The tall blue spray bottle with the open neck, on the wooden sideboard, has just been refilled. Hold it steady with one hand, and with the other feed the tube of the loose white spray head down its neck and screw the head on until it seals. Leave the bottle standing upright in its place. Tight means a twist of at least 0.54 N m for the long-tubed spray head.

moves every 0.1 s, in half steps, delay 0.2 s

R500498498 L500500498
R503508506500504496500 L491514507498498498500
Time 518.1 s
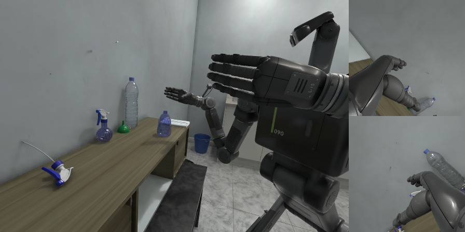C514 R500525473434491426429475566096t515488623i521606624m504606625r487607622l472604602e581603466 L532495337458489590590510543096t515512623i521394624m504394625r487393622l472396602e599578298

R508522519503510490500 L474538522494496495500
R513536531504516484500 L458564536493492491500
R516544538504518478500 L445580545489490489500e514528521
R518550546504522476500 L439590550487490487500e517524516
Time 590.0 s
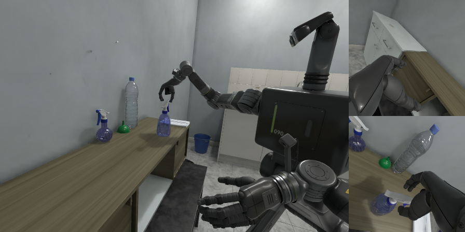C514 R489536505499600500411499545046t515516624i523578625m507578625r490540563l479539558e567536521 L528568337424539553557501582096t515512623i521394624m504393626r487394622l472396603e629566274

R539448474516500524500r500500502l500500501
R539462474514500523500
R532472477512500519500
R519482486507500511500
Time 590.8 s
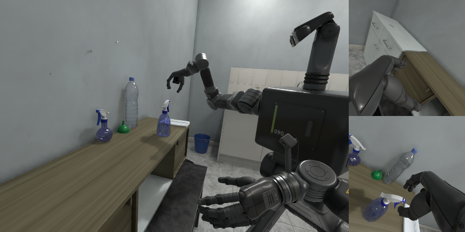C514 R498522500478596514413474543046t515516624i523577625m506578625r490540566l479539560e568538521 L528568337424539553557501582096t515512623i521394624m504393626r487394622l472396603e629566274

hold
hold
hold
hold
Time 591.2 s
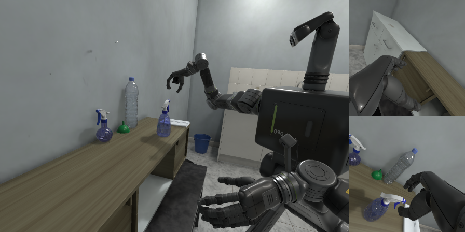C514 R498522500478597513413474543046t515516624i523577625m506578625r490540566l479539560e568538521 L528568337424539553557501582096t515512623i521394624m504393626r487394622l472396603e629566274

hold
hold
hold
hold
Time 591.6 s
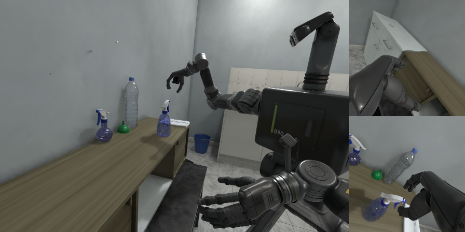C514 R498522500478597513413474543046t515516624i523577625m506578625r490540566l479539560e568538521 L528568337424539553557501582096t515512623i521394624m504393626r487394622l472396603e629566274

hold
hold
hold
hold
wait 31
done
